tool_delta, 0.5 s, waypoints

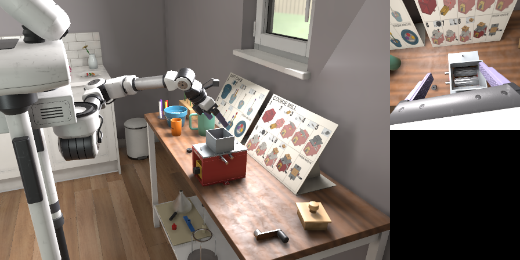R 84 481 1249, 55 80 22, 45 -7 -89, 110. Base. Camera 716, 0 39 92, 100 1 0

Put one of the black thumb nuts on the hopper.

R488418509508474467460 B500500500
